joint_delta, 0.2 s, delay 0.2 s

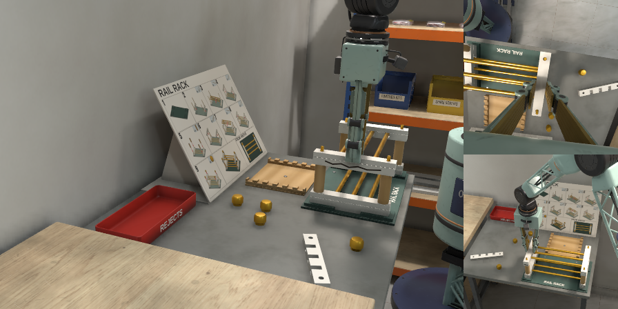R joints 9 26 112 0 43 60, 693 -107 955, 0 0 -100, 93 36 0, 27. Torso joints 14. Base. Camera 1700 452 1316, -69 -65 -32, -69 72 3

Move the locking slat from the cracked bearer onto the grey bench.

R500488488500524500488 B500500500
